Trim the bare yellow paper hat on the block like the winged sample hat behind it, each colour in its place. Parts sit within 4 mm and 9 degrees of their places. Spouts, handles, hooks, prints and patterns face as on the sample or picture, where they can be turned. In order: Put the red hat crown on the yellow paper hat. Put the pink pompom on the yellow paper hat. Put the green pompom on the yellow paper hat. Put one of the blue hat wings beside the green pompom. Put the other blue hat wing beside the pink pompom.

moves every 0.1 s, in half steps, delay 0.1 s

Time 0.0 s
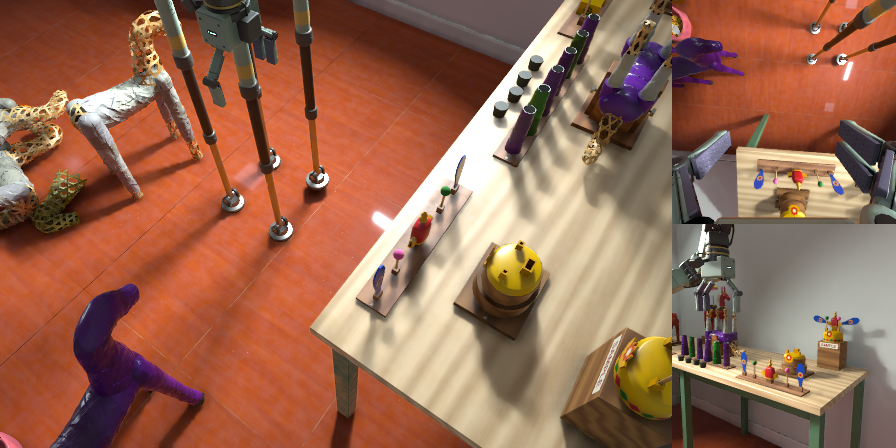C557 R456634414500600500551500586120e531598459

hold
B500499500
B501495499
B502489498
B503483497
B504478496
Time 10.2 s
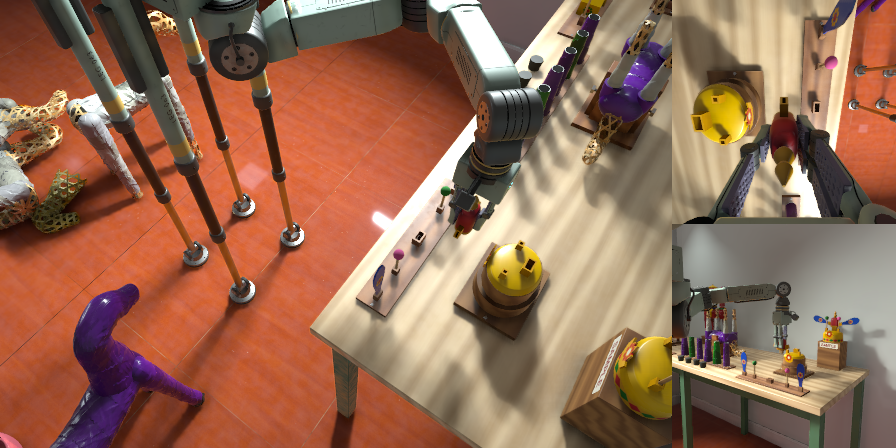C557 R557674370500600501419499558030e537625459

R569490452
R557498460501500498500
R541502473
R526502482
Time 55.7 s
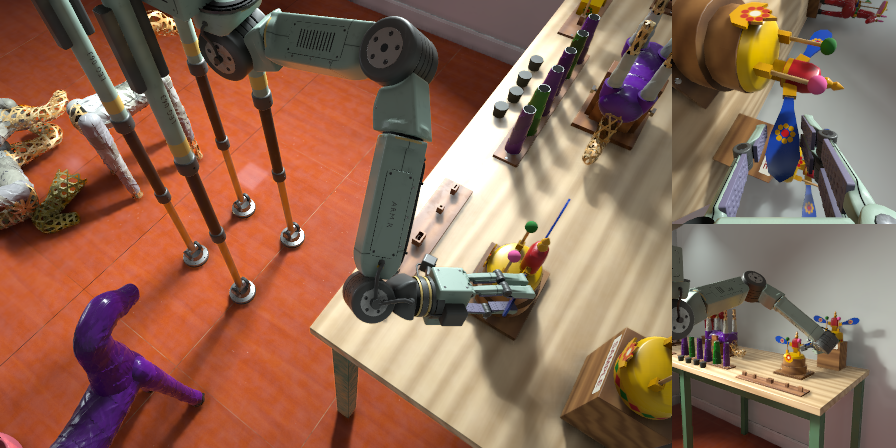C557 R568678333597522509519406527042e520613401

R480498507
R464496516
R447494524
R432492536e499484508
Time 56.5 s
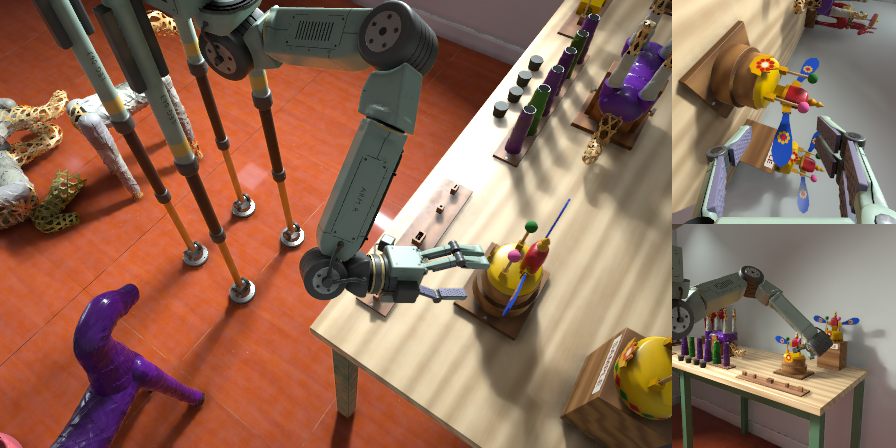C557 R550676342597522509519406527079e519608403

R476496516
R489498506
hold
R500500500
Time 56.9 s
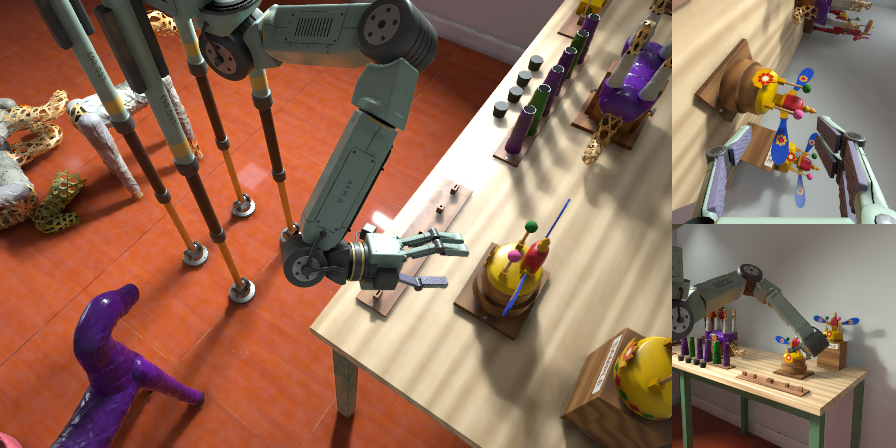C557 R542675347597522509519406527079e519606403

hold
hold
hold
hold
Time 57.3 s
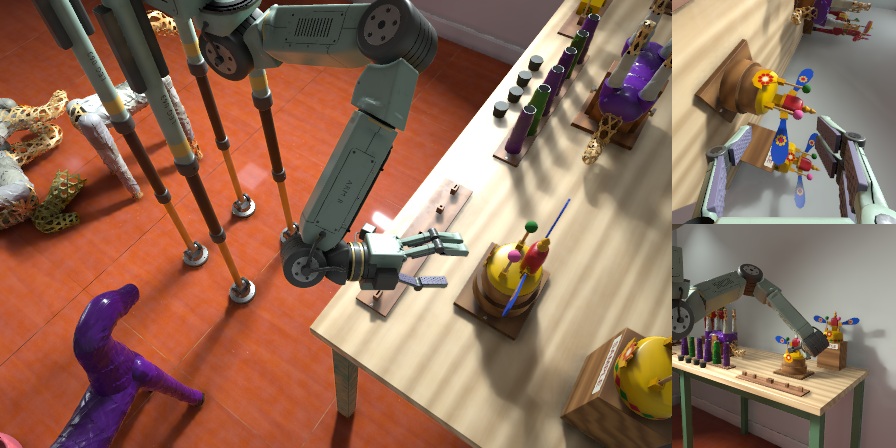C557 R542675347597522509519406527079e519606403

hold
hold
hold
hold
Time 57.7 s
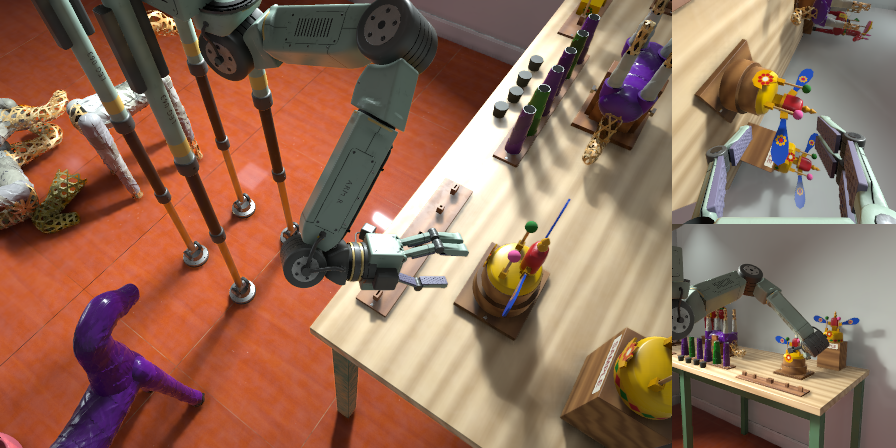C557 R542675347597522509519406527079e519606403

done
